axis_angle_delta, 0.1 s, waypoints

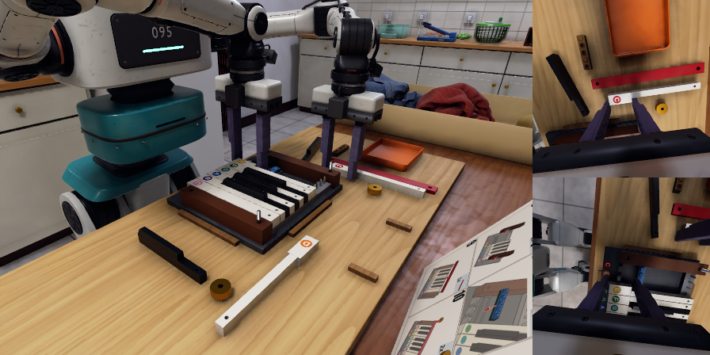R 351 28 859, 0 0 -100, 100 -1 0, 58. L 497 147 835, 0 0 -100, 100 -1 0, 49. Base. Camera 767 -443 1145, -55 70 -46, 79 62 0

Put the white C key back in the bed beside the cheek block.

right position: 0.2 -0.1 1.8; rotation: 0.80 0.60 -0.07 0.2
left position: 0.0 0.0 1.4; rotation: 0.92 0.32 0.23 0.3; gripper: 4.3
base: 0.1 0.0 0.0
